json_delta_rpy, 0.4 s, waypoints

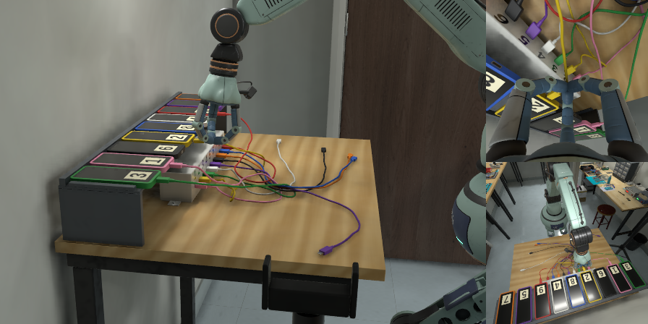R 582 67 108, 13 11 -99, -36 93 5, 0, tips 0 -7 133, 7 4 133, -6 5 134. Base. Camera 321 1302 474, 15 -94 -31, -99 -16 1

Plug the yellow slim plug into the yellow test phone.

{"arm": {"position": {"x": 3.3, "y": 2.2, "z": 0.2}, "rotation": {"roll": -0.2, "pitch": -0.4, "yaw": -2.3}, "grip": 0.10, "thumb": {"thumb_x": 0.0, "thumb_y": 17.3, "thumb_z": -14.5}, "index": {"index_x": -21.0, "index_y": -13.1, "index_z": -21.6}, "middle": {"middle_x": 22.4, "middle_y": -14.2, "middle_z": -23.5}}, "base": {"forward": 0.1, "left": 0.0, "turn_left": 0.0}}
